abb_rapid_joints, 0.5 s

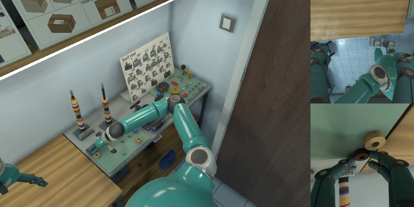R joints 109 55 -80 112 56 -57 -19, 579 -3 29, 51 37 -78, -41 90 16, 26, tips 0 -23 146, 12 21 147, -12 20 146. L joints 54 141 15 97 -32 115 -57, 292 328 396, 0 0 -100, 0 -100 0, 126, tips 0 75 145, 12 -74 147, -12 -74 147. Torso joints 353. Base. Camera -176 228 1058, 55 -46 -70, -64 -77 1
T_ROB_R: MoveAbsJ [109.5,55.4,-79.6,111.8,56.0,-57.2,-18.8], vmax, fine, tool0;
T_ROB_R: g_MoveTo 26.1;
T_ROB_R: Set_thumb [0.0,-22.8,146.0];
T_ROB_R: Set_index [11.5,20.8,147.3];
T_ROB_R: Set_middle [-11.5,20.0,146.5];
T_ROB_L: MoveAbsJ [53.9,140.9,14.6,97.3,-31.9,115.4,-57.4], vmax, fine, tool0;
T_ROB_L: g_MoveTo 126.1;
T_ROB_L: Set_thumb [0.0,75.1,145.4];
T_ROB_L: Set_index [11.5,-74.1,146.5];
T_ROB_L: Set_middle [-11.5,-74.1,146.5];
Set_torso [353.4];
Set_base [0.0,0.0,0.0];

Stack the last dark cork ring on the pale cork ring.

T_ROB_R: MoveAbsJ [110.5,55.7,-79.0,112.1,57.9,-57.8,-19.4], vmax, fine, tool0;
T_ROB_R: g_MoveTo 5.2;
T_ROB_R: Set_thumb [0.0,-10.8,142.0];
T_ROB_R: Set_index [11.5,11.6,143.7];
T_ROB_R: Set_middle [-11.5,13.4,144.0];
Set_base [-0.1,0.0,0.0];
